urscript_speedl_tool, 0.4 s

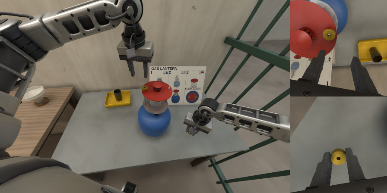R 249 509 240, 0 100 1, -87 0 49, 25. L -24 216 351, 7 99 16, -97 3 24, 45. Base. Head 17 45. Camera 611, 0 71 71, 100 0 0

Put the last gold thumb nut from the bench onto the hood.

speedl(in_tool([-0.001, 0.000, -0.278, 0.00, 0.01, -0.62]), a=5) # right
rq_move(220) # right
speedl(in_tool([-0.037, 0.053, -0.001, 0.16, -0.31, -1.54]), a=5) # left
rq_move(136) # left
set_base([0.000, 0.000, 0.000])
set_head([0.00, 0.00])
